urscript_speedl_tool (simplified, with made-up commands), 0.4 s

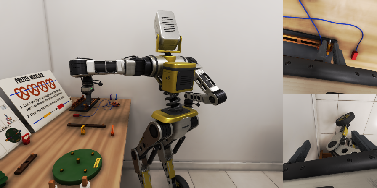R 398 547 1194, 1 100 1, 27 0 -96, 110. L -354 367 1030, 0 100 0, -4 0 -100, 18. Base. Camera 1208, 1 27 96, 100 -4 0

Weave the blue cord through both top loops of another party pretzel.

right: speedl(in_tool([0.000, 0.000, 0.000, 0.00, 0.00, 0.00]), a=5)
right: rq_move(0)
left: speedl(in_tool([-0.007, 0.000, 0.046, 0.00, 0.00, 0.00]), a=5)
left: rq_move(214)
set_base([0.000, 0.000, 0.000])
